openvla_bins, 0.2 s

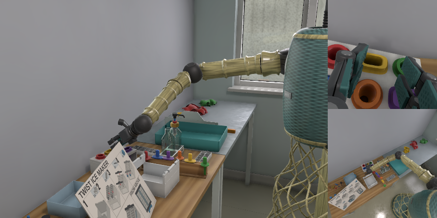R -242 173 1648, -63 45 63, 61 -22 76, 52. Camera 1545, -1 -96 -27

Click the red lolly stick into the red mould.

160 126 117 118 152 120 105
